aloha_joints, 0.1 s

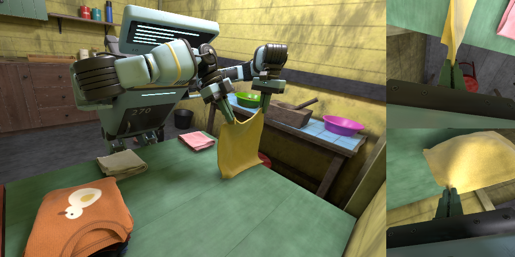R joints 141 13 -80 101 74 -85 -95, 545 49 999, 56 23 -79, -13 97 19, 4. L joints 149 45 -89 93 105 -102 -40, 546 255 999, 9 -2 -100, -100 0 -9, 3. Torso joints 271. Base. Camera 888 -439 1203, -66 63 -41, 65 75 12
[2.604, 0.787, -1.556, 1.626, 1.828, -1.786, -0.704, 0.03, 2.463, 0.233, -1.392, 1.764, 1.283, -1.491, -1.665, 0.03, 0.271, 0.000, 0.000, 0.000]

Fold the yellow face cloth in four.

[2.593, 0.838, -1.546, 1.729, 1.824, -1.765, -0.653, 0.03, 2.448, 0.235, -1.380, 1.798, 1.328, -1.517, -1.632, 0.00, 0.271, 0.000, 0.000, 0.000]
